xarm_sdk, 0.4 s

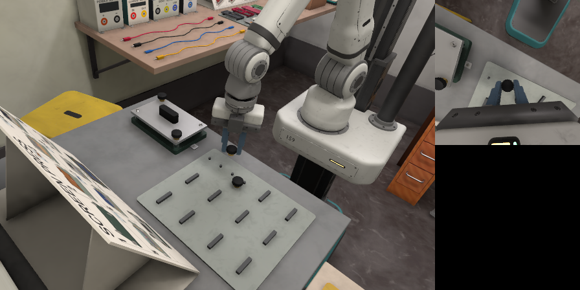R 439 -84 59, 0 0 -100, -50 87 0, 26. Camera 943 222 544, -63 -44 -63, -64 76 11
arm.set_servo_cartesian([439.1, -83.7, 59.2, 179.8, 0.2, -149.9])
arm.set_gripper_position(198)

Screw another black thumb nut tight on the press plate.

arm.set_servo_cartesian([426.5, -135.9, 73.2, 180.0, -0.2, -107.7])
arm.set_gripper_position(154)
